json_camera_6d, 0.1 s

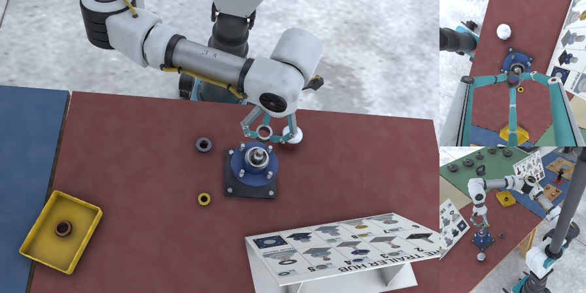R 103 -35 997, -9 40 91, -15 90 -41, 31, tips 0 -21 198, 20 12 199, -19 11 198. Base. Camera 1116, 9 -41 -91
{"arm": {"position": [0.103, -0.035, 0.997], "rotation": [0.984, 0.177, 0.017, -0.155, 0.900, -0.408], "gripper": 0.031, "thumb": [0.000, -0.021, 0.198], "index": [0.020, 0.012, 0.199], "middle": [-0.019, 0.011, 0.198]}, "base": [0.000, 0.000, 0.000]}

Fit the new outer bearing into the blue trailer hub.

{"arm": {"position": [0.101, -0.006, 1.018], "rotation": [0.983, 0.185, 0.013, -0.163, 0.895, -0.415], "gripper": 0.016, "thumb": [0.000, 0.008, 0.187], "index": [-0.020, -0.012, 0.178], "middle": [0.019, -0.011, 0.179]}, "base": [0.000, 0.000, 0.000]}
